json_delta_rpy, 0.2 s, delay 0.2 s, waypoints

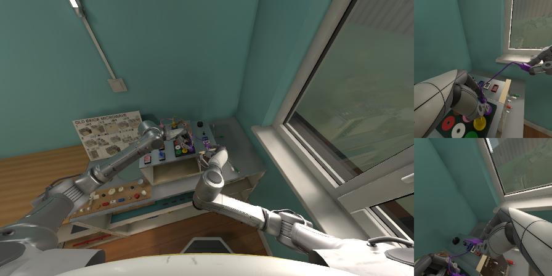R 525 -10 1116, 75 43 -50, 50 -86 1, 1, tips 16 38 135, 17 61 135, 7 48 69, -11 46 61. L 591 96 1043, -19 -43 -88, -86 50 -6, 0, tips 17 -42 133, 18 -63 135, 7 -48 68, -11 -47 60. Base. Head 0 49. Camera 131 1 1636, 66 0 -75, 0 -100 0

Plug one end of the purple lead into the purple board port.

{"right": {"position": {"x": 0.5, "y": 0.2, "z": -0.2}, "grip": 0.00, "thumb": {"thumb_x": 1.0, "thumb_y": 8.9, "thumb_z": -2.8}, "index": {"index_x": 0.9, "index_y": -8.4, "index_z": -2.8}, "middle": {"middle_x": -0.2, "middle_y": -0.2, "middle_z": -0.7}, "ring": {"ring_x": 0.0, "ring_y": 0.3, "ring_z": -0.6}}, "left": {"position": {"x": 0.3, "y": 0.8, "z": 6.2}, "rotation": {"roll": -0.2, "pitch": 1.0, "yaw": 0.1}, "thumb": {"thumb_x": 2.9, "thumb_y": -28.5, "thumb_z": -12.9}, "index": {"index_x": 4.1, "index_y": 28.9, "index_z": -13.7}, "middle": {"middle_x": 0.0, "middle_y": 0.0, "middle_z": 0.5}, "ring": {"ring_x": 0.0, "ring_y": 0.6, "ring_z": 0.0}}, "base": {"forward": -0.1, "left": -0.1, "turn_left": 0.0}, "head": {"pan": -0.1, "tilt": 0.0}}
